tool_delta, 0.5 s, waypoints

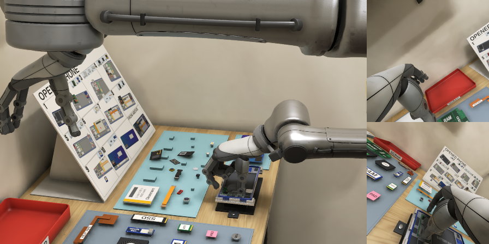R 77 696 1224, -17 98 6, -93 -19 33, 7, tips 17 34 120, 19 69 123, 6 47 80, -11 43 71. L -256 425 987, 0 100 0, 97 0 -23, 104, tips 9 10 133, 25 -112 135, 6 -113 135, -11 -113 131. Base. Camera 736, -1 39 92, 100 2 0

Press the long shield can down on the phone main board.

R500503491500500500504t499495505i500499501m500500500r500500500 L501498501 B501500501
